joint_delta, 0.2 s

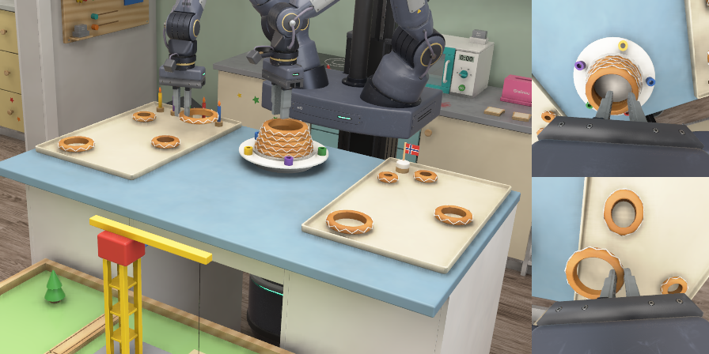R joints 10 32 2 103 -30 45 -7, 458 -280 65, 0 0 -100, 34 -94 0, 14. L joints -27 43 1 92 -22 57 14, 460 13 125, 0 0 -100, -47 -88 0, 26. Torso joints 460. Base. Camera 2039 864 704, -81 -45 -39, -50 86 5

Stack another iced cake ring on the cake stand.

R440486511500510538553495 L560499499461495522416500 B500500500
